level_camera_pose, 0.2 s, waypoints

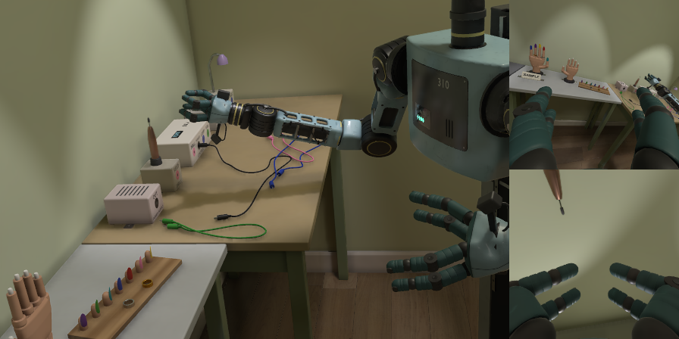R -246 463 1656, -94 -32 9, -7 -5 -100, 35, tips 19 -26 110, 19 26 110, -19 26 110, -19 -26 110. L 166 457 807, -89 7 46, 41 -32 85, 112, tips 19 66 131, 19 -66 131, -19 -66 131, -19 66 131. Base. Camera 1528, -4 38 93, 99 11 0
R439616664406468509493495400035t500500500i500500500m500500500r500500500 L541614452411507546541468585112t500500500i500500500m500500500r500500500 B500500500

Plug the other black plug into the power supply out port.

R439622657404478520509415449035r500499500 L542614452
